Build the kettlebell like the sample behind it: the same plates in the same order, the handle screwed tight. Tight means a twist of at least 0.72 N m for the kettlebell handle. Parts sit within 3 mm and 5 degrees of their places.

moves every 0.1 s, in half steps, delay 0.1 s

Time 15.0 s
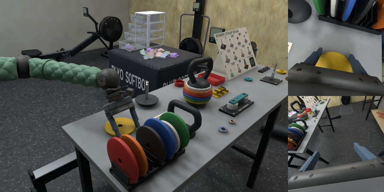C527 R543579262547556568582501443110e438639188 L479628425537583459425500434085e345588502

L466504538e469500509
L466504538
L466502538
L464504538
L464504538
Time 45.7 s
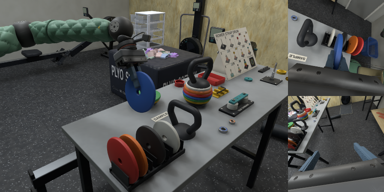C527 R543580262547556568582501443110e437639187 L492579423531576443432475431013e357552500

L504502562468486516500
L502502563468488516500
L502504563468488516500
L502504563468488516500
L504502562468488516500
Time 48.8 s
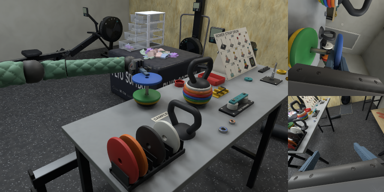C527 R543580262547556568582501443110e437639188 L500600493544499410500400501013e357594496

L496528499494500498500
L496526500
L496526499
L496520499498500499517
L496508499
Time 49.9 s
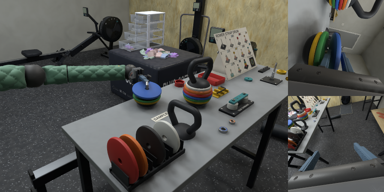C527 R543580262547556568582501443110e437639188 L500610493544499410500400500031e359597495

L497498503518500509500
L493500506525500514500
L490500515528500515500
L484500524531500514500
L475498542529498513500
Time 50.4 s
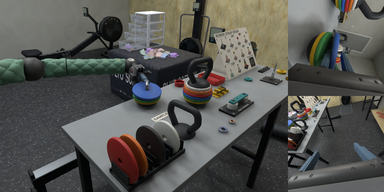C527 R543580262547556568582501443110e437639188 L499612494542524413511403478031e357586498

L469494559527498513500
L464482565527502513500
L466462562529506509500
L475430542529512496500
L487410512527518487500e519440496
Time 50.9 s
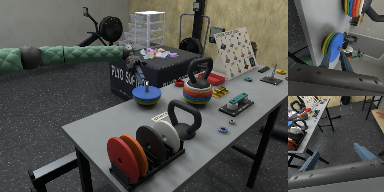C527 R543579262547556568582501443110e437639188 L492606509538549422518413454030e355572501

L491408486526522482500e511444498
L489422462524522481500e501452503
L484452431522520483500e481472510
L480476407521518485500
L482492397518518486500
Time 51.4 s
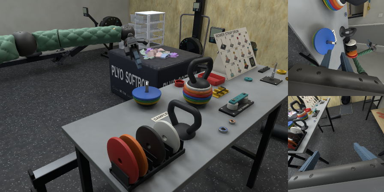C527 R543580262547556568582501443110e437639188 L489588498532562428494426433030e348560504

L483498393516516487497
L483502395516516487497
L482502392516516487500
L482500392516516487500
L482500392516516487500e503490499
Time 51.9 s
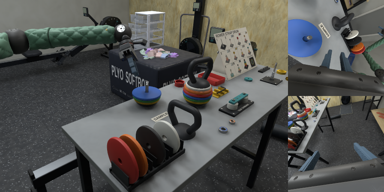C527 R543580262547556568582501443110e437639188 L485588469530569434474440425027e342559506

L482500392516516487500
L482500392516516487500
L482502397516516487500
L482502392518516488500
L483500395518516488500e530480490
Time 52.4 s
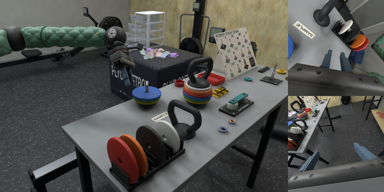C527 R543580262547556568582501443110e437639188 L481590439529576441455457422027e344554505

L483498395516516487497e533474487
L482500397516516487500e538476485
L483500395516516487500
L483498395516514487500
L483502395518514488500
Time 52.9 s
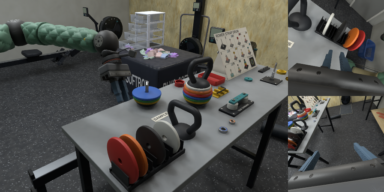C527 R543579262547556568582501443110e438639187 L477590409531581450439476424024e353546501

L483498395518516488500
L484500397516516487500
L485500411513514488500
L487500422512512490500e553472469
L490498447509508493500e540476475
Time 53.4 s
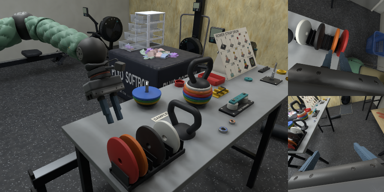C527 R543580262547556568582501443110e438639188 L473591382534584458427495432024e367537493

L492496471
L492498486501502498500
L496496494
hold
L498498499
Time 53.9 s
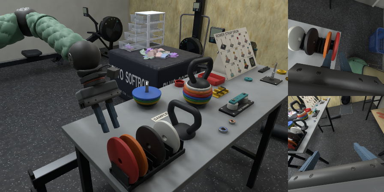C527 R543579262547556568582501443110e437639187 L472591376535585460425500434024e369535492

hold
hold
L502508494
L508522490502500501500
L513538482
L518546477
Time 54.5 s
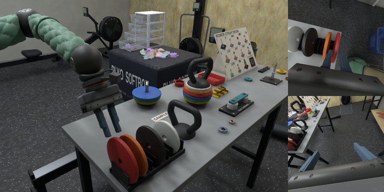C527 R543579262547556568582501443110e437639187 L474596373535585460425500434024e373537490

L518548477
L516544480
L512532485501500498500e531518482
L507520488e522510487
hold
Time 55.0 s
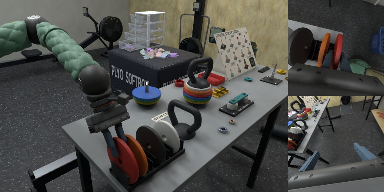C527 R543579262547556568582501443110e437638188 L479607368535585461425500434024e380542486

L498500499
hold
L497498501500500500476
hold
hold
hold
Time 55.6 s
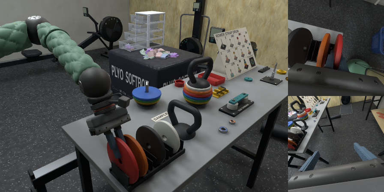C527 R543580262547556568582501443110e437638188 L479608368535585461425500434013e380543486

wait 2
L492480503
L488464510
L483440517
L474420524
L463410535e452470524
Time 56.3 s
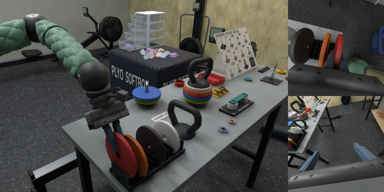C527 R543580262547556568582501443110e437639188 L477601371534586461425500434013e375538489

L455408549497500497500e440474528
L452414559496500499500e432480532
L456418569493498502500e427490534
L476442579483494506500e433520534
L496466588475490510500
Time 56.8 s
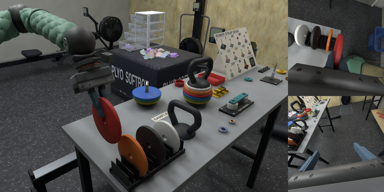C527 R543579262547556568582501443110e437639188 L466580386533584458426496433013e355534498

L513490589470488512500
L523500584469486514500
L526506583468486516500
L525502580466486515500
L524502582466486515500e486564509
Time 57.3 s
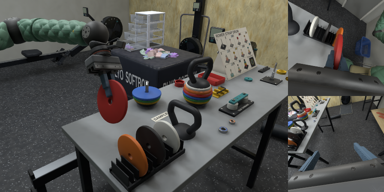C527 R543580262547556568582501443110e437639188 L471580409528574439437466430013e345552505

Re501494498 L522502581469486514500e492554505
L524504582469486514500e494552504
L524504582466486515500e500556500
L527500581466486515500e505552498
L525502580468488516500e513550494
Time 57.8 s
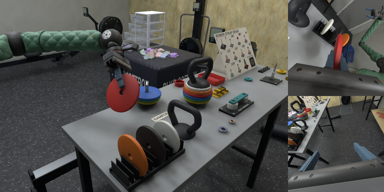C527 R543579262547556568582501443110e437638187 L479583432527557422453437438013e342566506

L524502578469488514500e511548494
L525502580466486515500e518542492
L526502583466486515500
L527502581468486516500
L526502578466486515500
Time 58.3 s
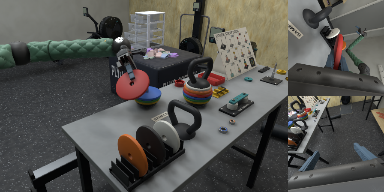C527 R543580262547556568582501443110e437639187 L487586455530536412471415455013e344576504

L526500578467488513500
L527502581466488515500
L528500584466486517500
L527502581466486515500e547528479
L527502579466488515500e548520476
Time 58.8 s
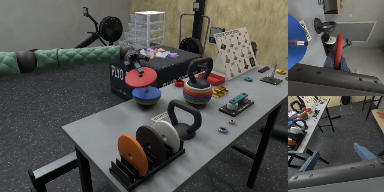C527 R543580262547556568582501443110e437639187 L495588478537514408490403480013e351584501

L523514569472488513500
L519524552477490510500
L509524527485496505500
L502514505
L499502497
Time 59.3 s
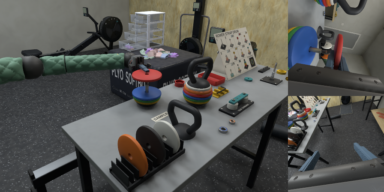C527 R543580262547556568582501443110e437639187 L500595493544501410500400498013e357589497

L497496497
hold
L496494499496500500500
hold
hold
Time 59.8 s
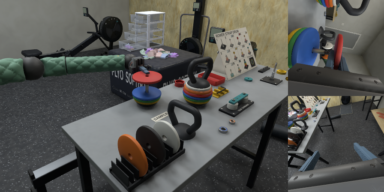C527 R543580262547556568582501443110e437639187 L500597493544502410500400498013e357589497

L497496497494500498500
L497504497
L497514497493498497500
L496518499
L496522499
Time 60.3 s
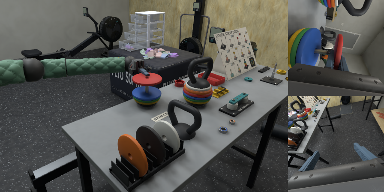C527 R543580262547556568582501443110e437639187 L500600492545499411499400500013e357593497

L498520499
L498516499494500500500
L496514499498500499517
L496504499
hold
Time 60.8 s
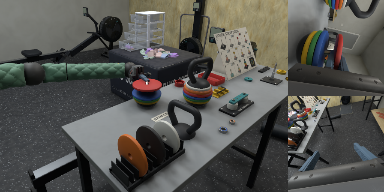C527 R543580262547556568582501443110e437639187 L500607492545500410499400500025e358595495

hold
hold
hold
L498494499501500503500
L497494501509500505500
L495496502518500509500
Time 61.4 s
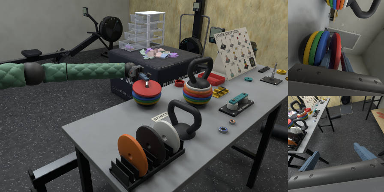C527 R543580262547556568582501443110e437639187 L500608493544502410501400498031e358594496

L493498506525500514500
L490498515528500515500
L486498525528500515500
L478498541527500515500
L467494558527500513500e509448505
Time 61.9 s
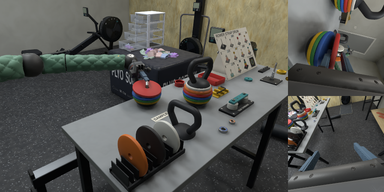C527 R543580261547556568582501443110e437639187 L499609495542529414513404474031e356582499

L464486565530502511500
L465470564529504509500
L473442543527510497500
L485424516526518489500
L493424491524520483500
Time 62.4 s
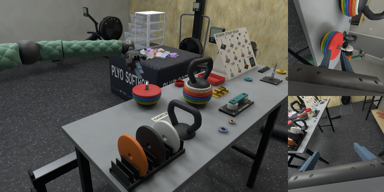C527 R543579262547556568582501443110e437639187 L491600509537552423514415450030e355566501

L493432469524522481500
L488456442522520483500
L486476415519518484500
L484492402518518486500e480488507
L486498396518516486497
